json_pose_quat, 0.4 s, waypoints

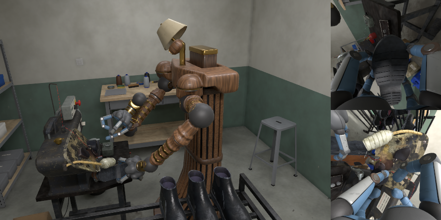R 587 273 1178, 74 28 -61, 67 -35 66, 14, tips 0 0 178, 34 0 132, 0 34 132, -34 0 132. L 512 264 946, 40 -78 -49, -59 19 -78, 97, tips 0 75 178, 42 -8 179, 5 -42 179, -73 5 179. Base. Camera 635 1615 1823, -26 -90 -36, -96 29 -4
{"right": {"position": [0.587, 0.273, 1.178], "rotation": [0.134, 0.704, 0.555, 0.423], "gripper": 0.014, "thumb": [0.000, 0.000, 0.178], "index": [0.034, 0.000, 0.132], "middle": [0.000, 0.034, 0.132], "ring": [-0.034, 0.000, 0.132]}, "left": {"position": [0.512, 0.264, 0.946], "rotation": [0.004, -0.386, 0.771, -0.506], "gripper": 0.097, "thumb": [0.000, 0.075, 0.178], "index": [0.042, -0.008, 0.179], "middle": [0.005, -0.042, 0.179], "ring": [-0.073, 0.005, 0.179]}, "base": [0.000, 0.000, 0.000]}

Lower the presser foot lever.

{"right": {"position": [0.664, 0.309, 1.178], "rotation": [0.135, 0.787, 0.471, 0.375], "gripper": 0.015, "index": [0.035, 0.000, 0.133], "ring": [-0.034, 0.000, 0.133]}, "left": {"position": [0.511, 0.265, 0.946], "rotation": [-0.002, -0.396, 0.768, -0.504], "gripper": 0.081, "thumb": [0.002, 0.043, 0.173], "index": [0.000, 0.021, 0.154], "middle": [-0.020, 0.002, 0.153], "ring": [-0.036, -0.023, 0.169]}, "base": [0.001, 0.000, 0.000]}
